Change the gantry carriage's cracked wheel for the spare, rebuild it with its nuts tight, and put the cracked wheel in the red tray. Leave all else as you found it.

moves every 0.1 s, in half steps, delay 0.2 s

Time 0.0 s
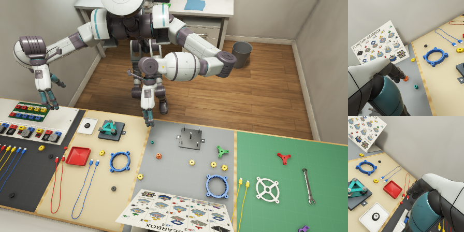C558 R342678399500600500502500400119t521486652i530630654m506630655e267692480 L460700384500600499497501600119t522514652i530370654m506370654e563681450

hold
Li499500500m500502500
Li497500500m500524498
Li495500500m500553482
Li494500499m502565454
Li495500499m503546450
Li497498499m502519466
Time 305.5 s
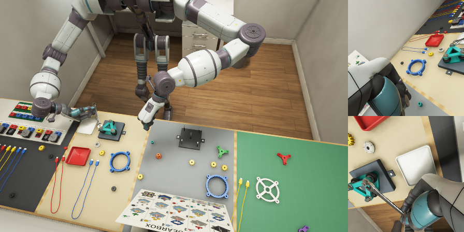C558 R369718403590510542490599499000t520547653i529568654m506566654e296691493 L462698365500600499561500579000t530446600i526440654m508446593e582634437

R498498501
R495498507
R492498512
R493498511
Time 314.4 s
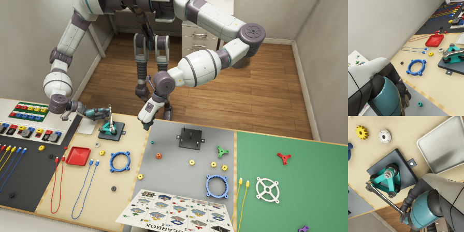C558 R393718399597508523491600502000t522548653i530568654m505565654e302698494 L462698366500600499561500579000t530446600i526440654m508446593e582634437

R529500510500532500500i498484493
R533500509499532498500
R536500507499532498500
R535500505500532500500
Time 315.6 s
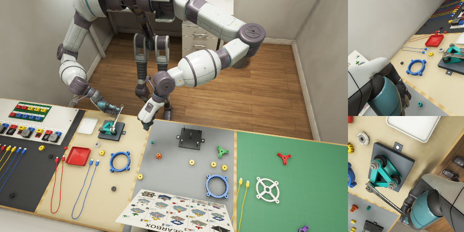C558 R408718400595508469494600506000t521548653i529568654m506565653e303705514 L462698366500600499561500579000t530446600i526440654m508446593e582634437

R507502499500502500500
R510500500500504500500
R510500500500504500500
R509500498
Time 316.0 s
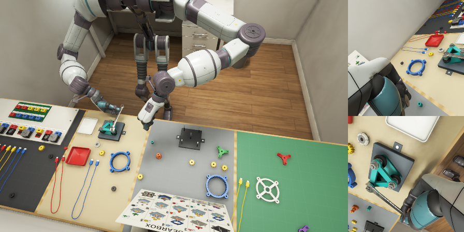C558 R409718400594508468494600506000t521548653i529568654m506565653e303705514 L462698366501600499561500579000t530446600i526440654m508446593e582634437

hold
hold
R502500499500492500500t502520492
R493500498500486500500t502519493i500485494m500494498
R489500499500484500500t502518494i500486495
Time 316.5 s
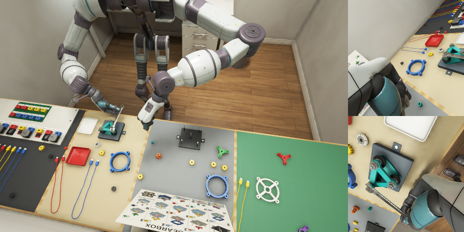C558 R409718400594508466494600506000t521548653i529568654m506565653e303706514 L462698366501600499561500579000t530446600i526440654m508446593e581634437

R487502500500486500500t502517494i500487495m500495498
hold
R494500502500496500500t502516495i500488495
R497498513
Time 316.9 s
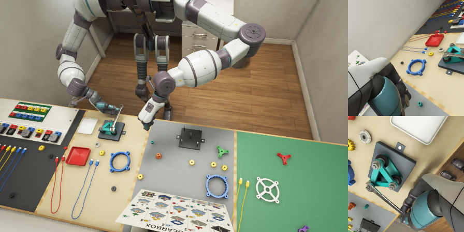C558 R407718400597508476493600505000t521547653i529567654m505565654e302704512 L463698365500600499561500579000t530446600i526440654m508446593e582634437

R499492524
R500484528
R499478527
R493482523498504501500
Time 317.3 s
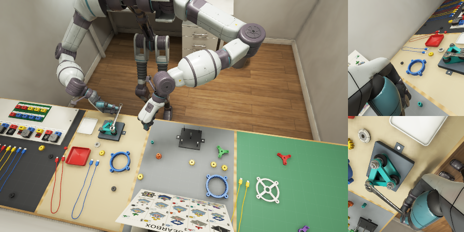C558 R406717403597508477493600506000t521547653i529567654m505565654e301703513 L462698365500600499561500579000t530446600i526440654m508446593e582634437

R485490523496510501500
R473502527491518502500
R466514535488524502500
R457522545486532501500
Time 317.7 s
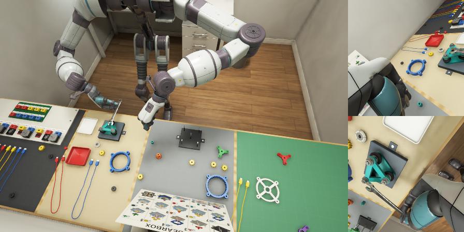C558 R405714407596508474492600504000t521547653i529567654m505565654e297701519 L462698365500600499561500579000t530446600i526440654m508446593e582634437

R453528551483536501500e466456617
R455544549483536501500e475458613
R459560541486530501500e501480602
R474578529491520502500e522508578
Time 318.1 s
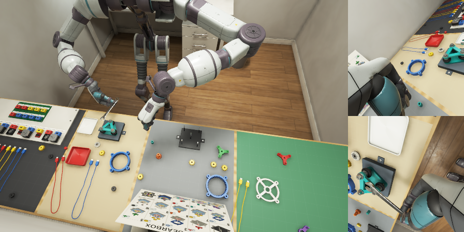C558 R398717414590507457492600498000t521547653i529567654m505565654e292695539 L462698365500600499561500579000t530446600i526440654m508446593e582634437

R486582514496512501500e527520545
R497574505e524522520
R500554500e518518509
R499528498e510510502
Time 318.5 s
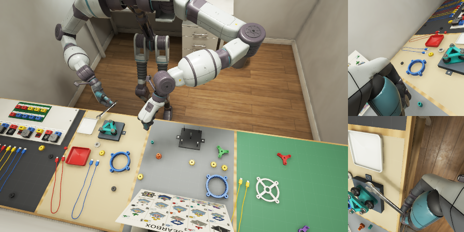C558 R390732421580503441489599491000t521547653i529567654m505565654e294694555 L462698366500600499561500579000t530446600i526440654m508446593e582634437

Re504504502
Rt500511497i500492497m501497499
hold
Rt501512496m500497498
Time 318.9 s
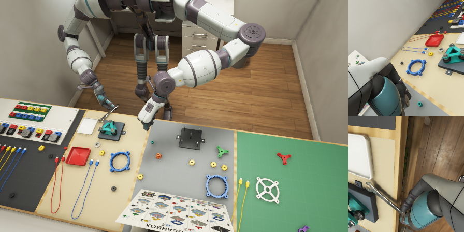C558 R390740421580503440490599491000t521547653i529567654m505565654e296696556 L462699366500600499561500579000t530446600i526440654m508446593e581634437

R502506499t501511496
R502510496502498499500
R502510496
R500508497
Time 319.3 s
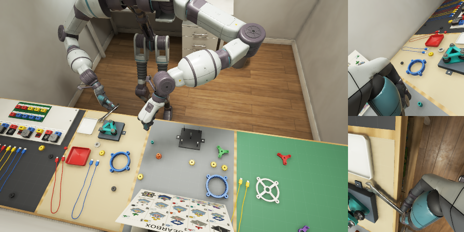C558 R390740421580503440489599491000t521547653i530568654m505566654e296696556 L462698366500600499561500579000t530446600i526440654m508446593e581634437

Rt501512496i500491496
Rt500511497i500492497
hold
hold
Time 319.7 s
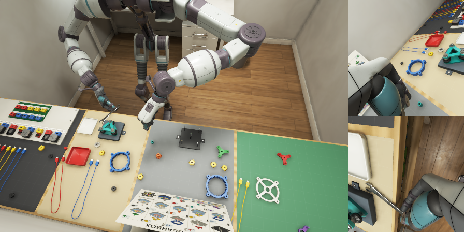C558 R390742420581503441490599492000t521547653i530568654m505565654e296697555 L462698365500600499561500579000t530446600i526440654m508446593e581634437

Rt500505498i500496498m500498499
Rt500499500i500499500m500499500
Ri500500499m500501500
Ri500501500
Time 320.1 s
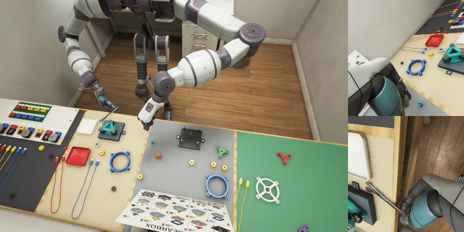C558 R390742420581503441490599492000t521547653i530568654m505566654e296697555 L462698366500600499561500579000t530446600i526440654m508446593e581634437

Rt500499500m500502500
Ri500501500
Rt500495500i500505500m500505500
Rt500493500i500510500m500510500
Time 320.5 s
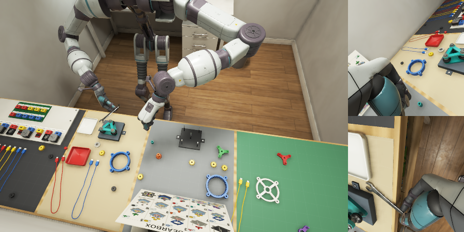C558 R390742420581503441490599492003t521545654i530570654m505567654e296697555 L462698366500600499561500579000t530446600i526440654m508446593e581634437

Rt500493500i499510500m500510500
Ri499505500m501507500
Ri500501500
Ri500499500
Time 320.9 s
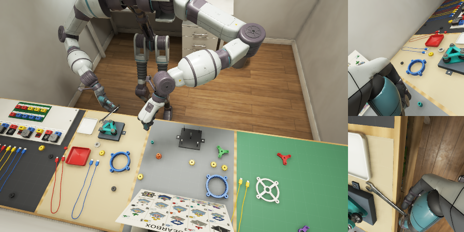C558 R390742420580503441490599491019t521539654i530579654m505576654e296697555 L462698366500600499561500579000t530446600i526440654m508446593e581634437

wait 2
Lt500499502i500496501
Lt499501519i498479504
Lt496521546i496458505
Lt493555549i496447501
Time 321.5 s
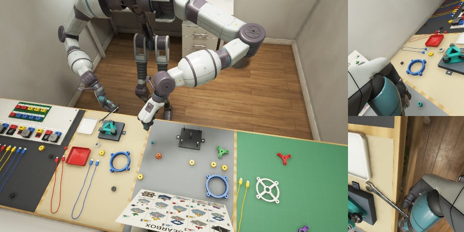C558 R390742420580503441490599491022t521537654i530579654m506579654e296697555 L462698366500600499561500579000t530446601i526438654m508446593e581634437

Lt494561530i498452496
Lt496544506i499470494
Lt499520497
hold
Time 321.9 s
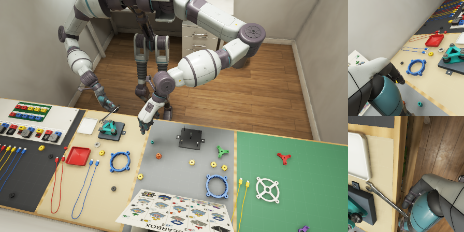C558 R390742420580503441490599491022t521537654i530579654m506579654e296697555 L462698366500600499561500579069t522502655i522380656m508446593e581634437

Lt500503499
hold
hold
R482498512 L473504496500508500500t499493502i500502501
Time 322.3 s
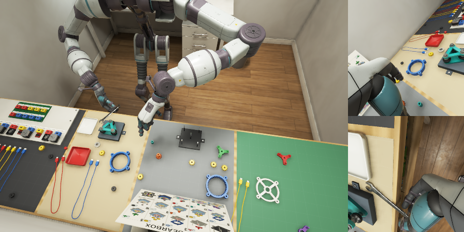C558 R390742420580503441490599491022t521537654i530579654m506579654e296697555 L462698366500600499561500579085t522513652i521371653m508446593e581634437

R460498530502500499500 L444510494500520500500t500490502i500505502
R435498547505500496500e439410526 L412514489500530500500t500487501i500508502
R423496560507502497500e425380522 L396516486500534500500t500489500i500510501
R415492566509502495500e419354514 L388518485500536500500t500491499i500509499
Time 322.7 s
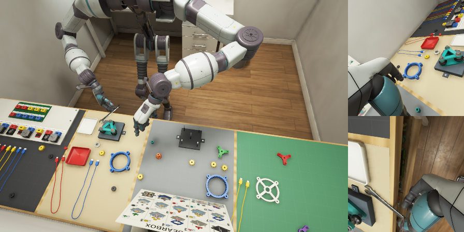C558 R385741424580503441490599492022t521537654i530579654m506579654e293692557 L455700365500600499568500573075t521505654i521375654m508446593e578635434

R416492565511500494500e423342498 L392518487500536500500t500491500i500506499
R426488555509500495500e435348483 L405516487500532500500t500491499i500506499
R440484546507500497500 L419514489500528503500t500491495i500508500
R453482541505500496500 L428512491500526503500t501490487i500510495
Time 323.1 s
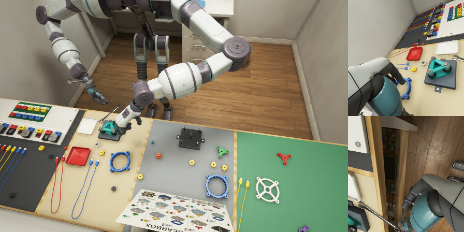C558 R370740436580504440494600498022t521537654i530579654m506579654e278664560 L435703362501600499583500556057t522494653i521387655m508446593e563639419

R469478525503500497500 L447506494498518501500t502490483i501510490
R484478513e482434468 L463504496500512500500t502495489i502509485e468500480
R494476505502500499500e485444466 L475504497500508500500t501496493e479498486
R495478504e488444463 L476504496498508501500t500497496i501504492e480500488
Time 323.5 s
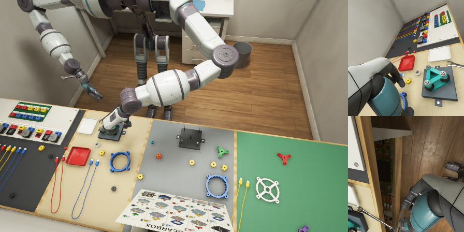C558 R359736444579505439496600503022t521537654i530579654m506579654e269639554 L419705360501600499592500539034t523478638i522402647m508446593e550641411

R498478504e491448464 L475504497498508501500t500496497i500501501
R497480505e492450465 L476506496500508500500t500493498i500505502m500500497
R494480505e493456475 L475504497501508502500t500501500i500502497m501500500
R493480503502500499500 L475506497501508502500t500499502i501505497m500500499
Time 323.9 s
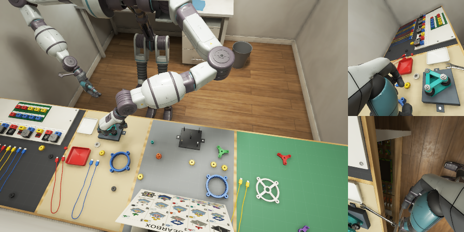C558 R359732445579505440496600503022t521537654i530579654m506579654e266627547 L415706360500600499594500534028t524475633i524406638m508446593e545641409

R494472505 L471506496500510500500t500504501i500499497m500500501
R497454503 L453506497500516500500t500502500
R497438500 L438508494500522500500i500498499m500500501
R499432498 L428512491500524500500
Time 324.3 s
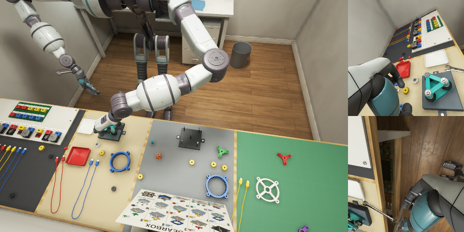C558 R357726446579506439496600504022t521537654i530579654m506579654e266619543 L408707359500600499596500527026t524474634i525410636m509446592e540642406

R500434500 L413516488500530500500
R500438500e509450518 L400522488498534501500e392522469
R500462500e507474518 L402538490498532501500
R500486500e502492509 L417556490500526500500
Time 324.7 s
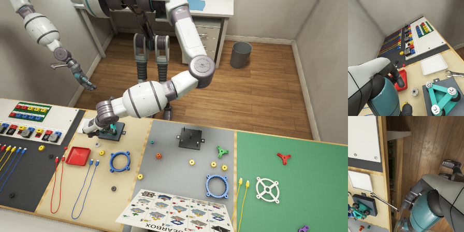C558 R357712446579506439496600504022t521537654i530579654m506579654e267605543 L392710357500600500600500508028t524475634i525408635m509446593e525646401

L448580493500518500500
L476596496
L497594500
L501570502e490534510
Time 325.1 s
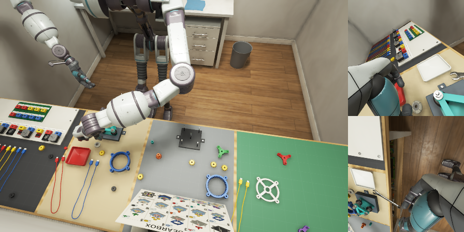C558 R357709446579506439496600504022t521537654i530579654m506579654e268600545 L377723355500600500600500491028t524475634i525408635m509446593e504653398

L501540502
hold
hold
hold
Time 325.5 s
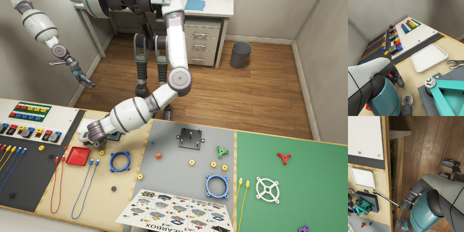C558 R357709446579506439496600504022t521537654i530579654m506579654e268601545 L377736356500600500600500491028t524475634i525408635m509446593e501661401

L502502499
L503504497
L502508496
L502510496
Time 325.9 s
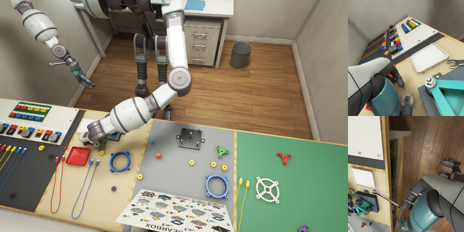C558 R357709446579505439496600504022t521537654i530579654m506579654e268601545 L377736355500600500600500491028t524475634i525408635m509446593e501661401

L502512496
L502512496
L500512497
L502512499
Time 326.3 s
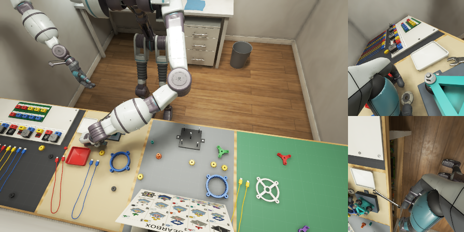C558 R357709446579505439496600504022t521537654i530579654m506579654e268601545 L378738354500600500600500491028t524475634i525408635m509446593e501662401

L500512500
L500512500
L500512500
L500512500
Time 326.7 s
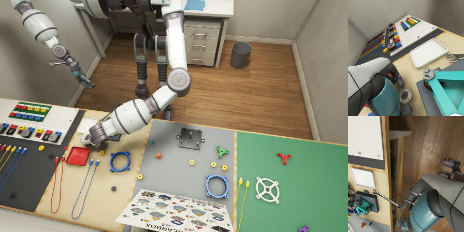C558 R357709446579505439496600504022t521537654i530579654m506579654e268601545 L378740354500600500600500491028t524475634i525408635m509446593e500664402

L500512500
L500500500
hold
hold
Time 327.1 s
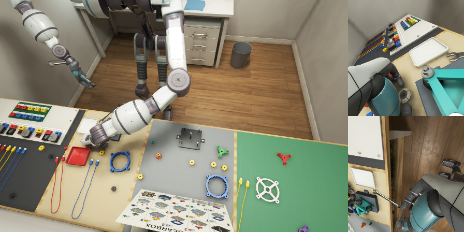C558 R357709446579505439496600504022t521537654i530579654m506579654e268601545 L378742354499600500600501491028t524475633i525409634m509446593e500665402

L500500500
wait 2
Lt500496500i500503500
Lt500494500i500505500
hold
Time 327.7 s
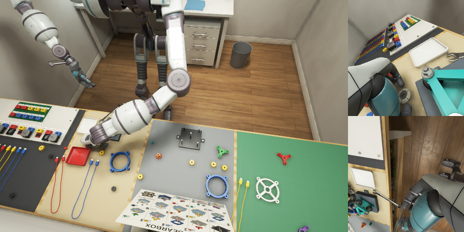C558 R357709446579505439496600504022t521537654i530579654m506579654e268601545 L378741354500600500600500491028t524475634i525408635m509446593e500665402

Li500505500
Lt500498500i500505500
Li500505500
Lt500498500i500505500
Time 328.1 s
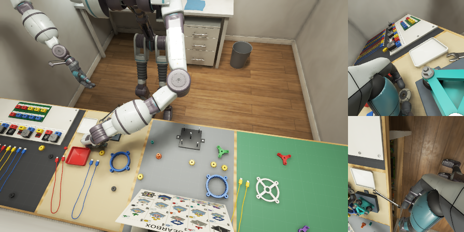C558 R357709446579505439496600504022t521537654i530579654m506579654e268601545 L378741354500600500600500491020t524470634i525414635m509446593e500665402

Lt500501499i500501499
L500502500t501498498i501502498m500500498
L500504500m500500496
Lt500496499i500503499
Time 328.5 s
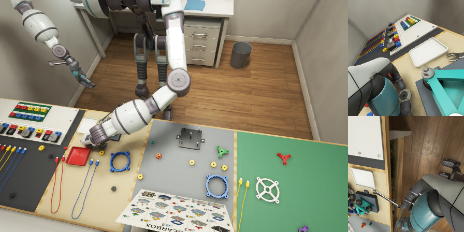C558 R357709446579505439496600504022t521537654i530579654m506579654e268601545 L378741354500600500600500491017t524470633i526418635m509446593e500665402

L500502500m500500496
L500504500t500498500
Lm500500498
hold
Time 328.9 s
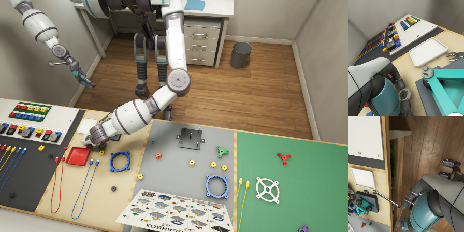C558 R357709446579505439496600504022t521537654i530579654m506579654e268601545 L378742354500600500600500491015t524467633i526418634m509445588e500665402

L500502500
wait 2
L500494500
L500484500
L500472500t500498499i501505499m500500499
L500462500
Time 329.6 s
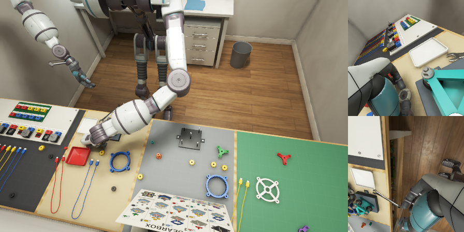C558 R357709446579505439496600504022t521537654i530579654m506579654e268601545 L378741354500600500600500491015t524467633i526418635m509445587e500665402

L497440497
L495426494500496500500t500496499i500505499m500500498e509458485
L484434487500486500500
L472458479500476500500t500494498i501507498m500500497
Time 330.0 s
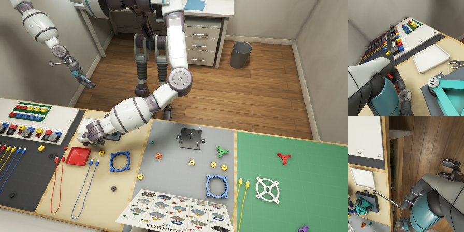C558 R357709446579505439496600504022t521537654i530579654m506579654e268601545 L378734354500600499600500491015t524467633i526418635m509445586e501661401

L463482473500468500500t500493497i501508497m500499497
L459494466499464498500t501492497m500499497
L457500466499462498500
L454498465499460498500m500500498
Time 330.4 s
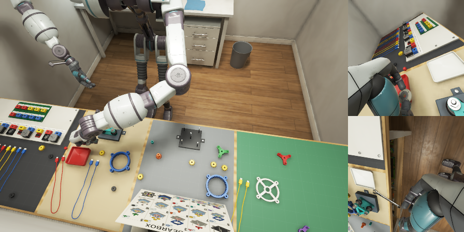C558 R357709446579505439496600504022t521537654i530579654m506579654e268601545 L372723349500600500600500509015t524467634i526419635m509445582e499655398

L455500464497460500500e454480494
L455502464497460500500e451482496
L458504467497464500500e452488498
L465510472497468500500
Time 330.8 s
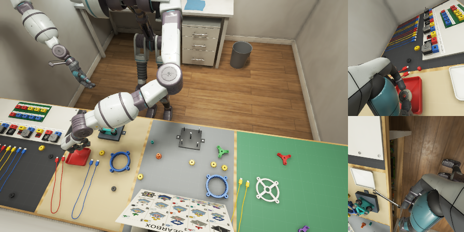C558 R357709446579505439496600504022t521537654i530579654m506579654e268601545 L363723342501600500593499537015t524467634i526419635m509444580e490651397

L474522480497476500500
L483528485497484500500
L492524493500492500500
L497510497
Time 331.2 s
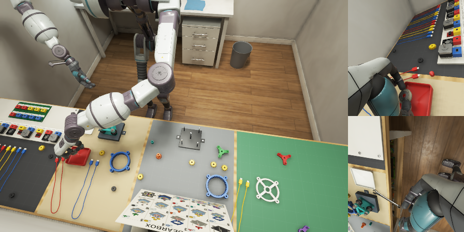C558 R357709446579505439496600504022t521537654i530579654m506579654e268601545 L356726337502600499584499555015t524467634i526419635m509445579e481650397

hold
hold
hold
L501504502
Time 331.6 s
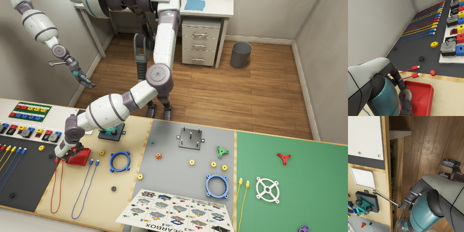C558 R357709446579505439496600504022t521537654i530579654m506579654e268601545 L356728336501600500582499557015t524467634i526419635m509445579e479652398

L501510502
L503512503
L501512504
L501512504
L503512503
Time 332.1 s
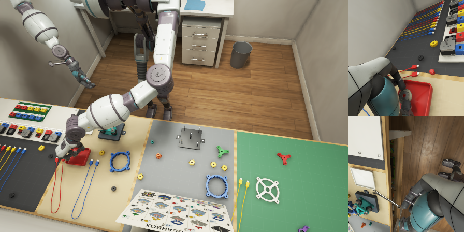C558 R357709446579505439496600504022t521537654i530579654m506579654e268601545 L356730337501600499583499557015t524467634i526419635m509445579e479653398

L503512503
L503512503
L501512502
L500510500
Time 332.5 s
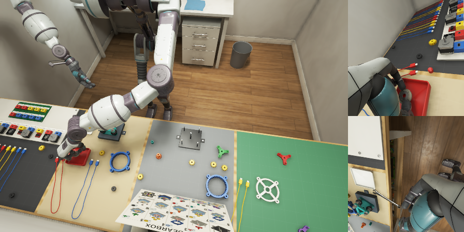C558 R357709446579505439496600504022t521537654i530579654m506579654e268601545 L356732337501600499582499557015t524467634i526419635m509445579e479654398

L500512500
L500512503
L501512502e497498500
L500510500
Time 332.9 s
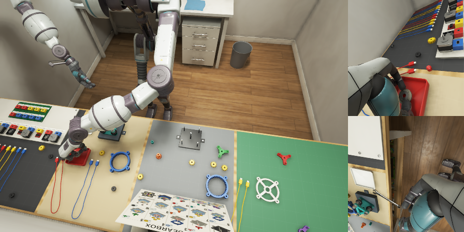C558 R357709446579505439496600504022t521537654i530579654m506579654e268601545 L356734337501600499583499556015t524467634i526419635m509445579e479656399

L499510498
L500514500
L502514499
L502512499
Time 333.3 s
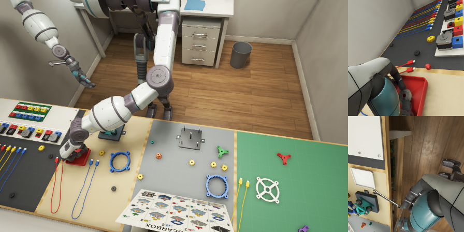C558 R357709446579505439496600504022t521537654i530579654m506579654e268601545 L356737338501600499583499556015t524467634i526419635m509445579e478656399

L501512502
L500510503
hold
L500500500
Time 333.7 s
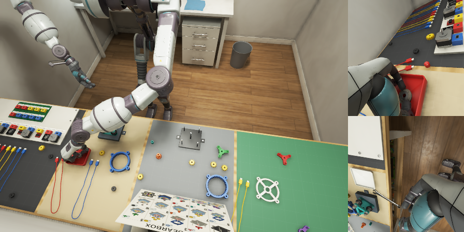C558 R357709446579505439496600504022t521537654i530579654m506579654e268601545 L357739338501600499583499556015t524467634i526419635m509445579e478658399

hold
hold
hold
hold
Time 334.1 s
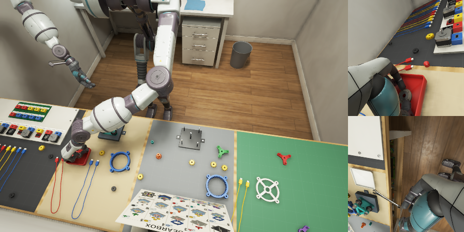C558 R357709446579505439496600504022t521537654i530579654m506579654e268601545 L357740338501600500583499556015t524467634i526419635m509445579e478658400

hold
L500500500t501494497i501506498m500500499
L500498500t500498499i500502499m500500499
L500496500t500501500i500499500m500500501
